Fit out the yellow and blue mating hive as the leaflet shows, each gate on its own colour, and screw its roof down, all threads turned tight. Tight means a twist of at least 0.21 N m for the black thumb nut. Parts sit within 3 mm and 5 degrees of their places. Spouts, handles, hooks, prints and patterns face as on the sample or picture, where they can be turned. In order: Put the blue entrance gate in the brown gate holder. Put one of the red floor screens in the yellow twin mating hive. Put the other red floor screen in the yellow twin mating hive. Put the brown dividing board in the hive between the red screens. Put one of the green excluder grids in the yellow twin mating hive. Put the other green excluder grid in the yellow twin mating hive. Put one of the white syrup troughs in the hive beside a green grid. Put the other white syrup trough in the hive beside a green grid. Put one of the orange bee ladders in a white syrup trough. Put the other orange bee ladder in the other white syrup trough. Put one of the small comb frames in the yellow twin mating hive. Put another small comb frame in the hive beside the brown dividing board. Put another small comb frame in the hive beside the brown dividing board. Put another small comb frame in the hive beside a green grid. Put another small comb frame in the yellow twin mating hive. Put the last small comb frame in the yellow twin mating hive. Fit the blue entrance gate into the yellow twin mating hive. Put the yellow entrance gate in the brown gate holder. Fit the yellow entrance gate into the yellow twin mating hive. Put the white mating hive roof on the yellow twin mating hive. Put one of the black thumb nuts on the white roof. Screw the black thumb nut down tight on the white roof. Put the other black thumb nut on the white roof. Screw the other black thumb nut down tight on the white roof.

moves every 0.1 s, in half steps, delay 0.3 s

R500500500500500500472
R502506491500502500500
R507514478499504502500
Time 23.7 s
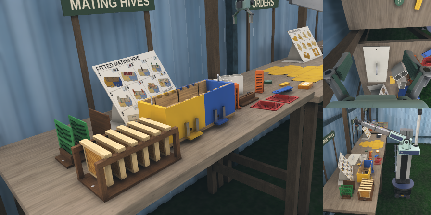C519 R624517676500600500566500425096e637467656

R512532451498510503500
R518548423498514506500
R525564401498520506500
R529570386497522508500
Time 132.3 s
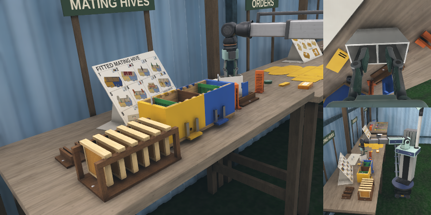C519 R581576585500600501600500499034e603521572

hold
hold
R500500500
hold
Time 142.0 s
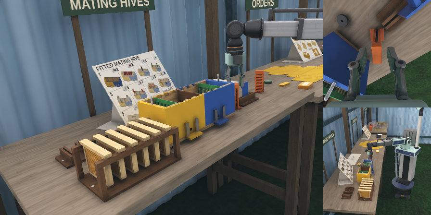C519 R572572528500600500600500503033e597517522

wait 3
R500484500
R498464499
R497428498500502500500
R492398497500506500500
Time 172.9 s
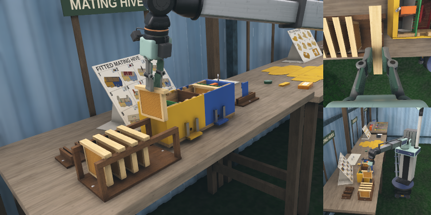C519 R490540434485597517575500566019e522491430

R562486597
R567504604
R572516610
R574520611
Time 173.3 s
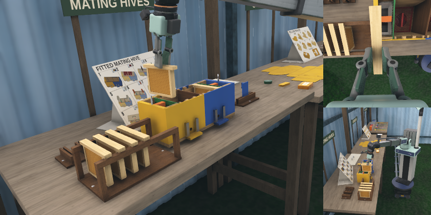C519 R499528448485597517575500566019e532478444

R575522612
R574520611
R573520608
R568518602
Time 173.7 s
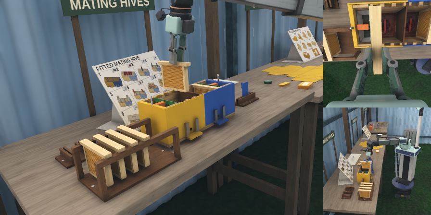C519 R511531467485597517575500566019e544481461

R556514582
R540510560
R521506531
R509502514
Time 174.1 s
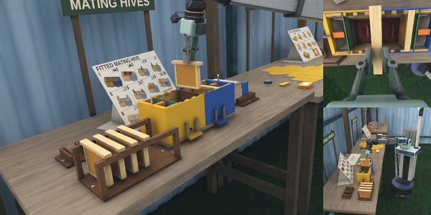C519 R522534483485597517575500566019e553484474

hold
hold
R500500500
hold
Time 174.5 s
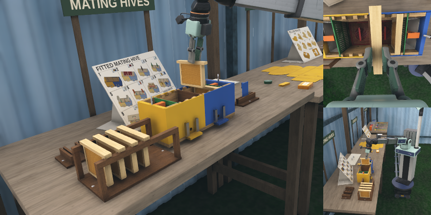C519 R526535488485597517575500566019e558485480

R500508500
R500520500
R501536498
R501550498
R501560498
R500564500
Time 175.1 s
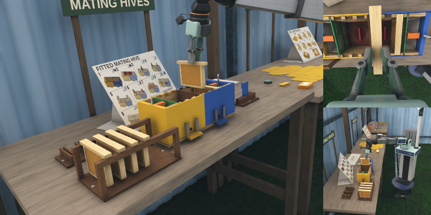C519 R526536488485597517575500566019e558486481

R500566500
R500566500
R500564500
R500560500
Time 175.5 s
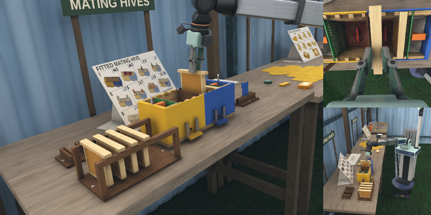C519 R526545488485597517575500566019e559494480

R500550500
R500538500
R500526500
R500522500
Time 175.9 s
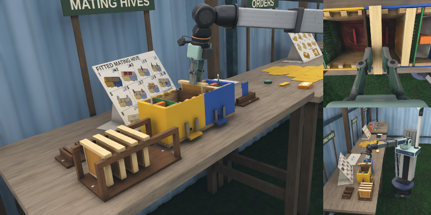C519 R526556488485597517575500566019e559504480

R500516500
hold
hold
hold
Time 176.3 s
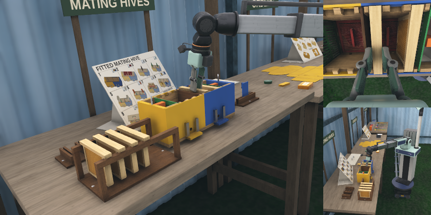C519 R526561488485597517575500566019e559509480

R500500500502500501510
R500500500502500501504
hold
hold
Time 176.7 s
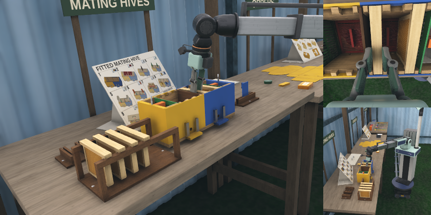C519 R526562488485597517575500566019e559510480

R498498499
R498484499
R496468495
R489452484500500503500
R481452468502500504505
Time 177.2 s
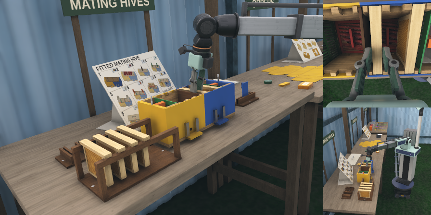C519 R526562488485597518575500566023e559510480

R462468441508500506500
R446486416511500508500
R431500395514500511500
R425508388515500514500
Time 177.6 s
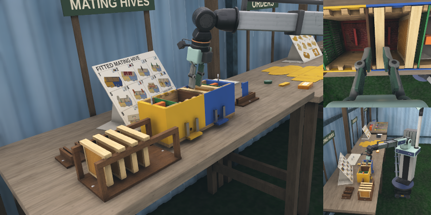C519 R524556486484597518575500566025e558504478

R423508384516500515500
R424508382516500515500
R424508382516500515500
R424508382515500514500
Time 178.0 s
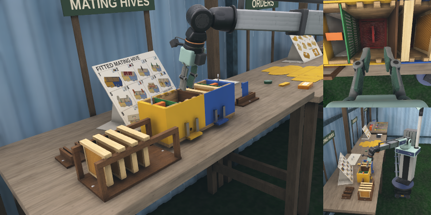C519 R513555468477594526575500566028e549505456

R424508382515500514500
R422510381515500514500
R424516382515500514500
R423520384515500514500
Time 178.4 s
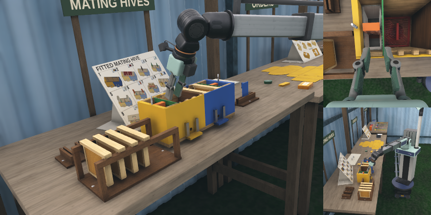C519 R502556451471590534575500566028e542508439

R426524386515498514500
R429522391515498514500
R444518412512498511500
R458514436508500509500
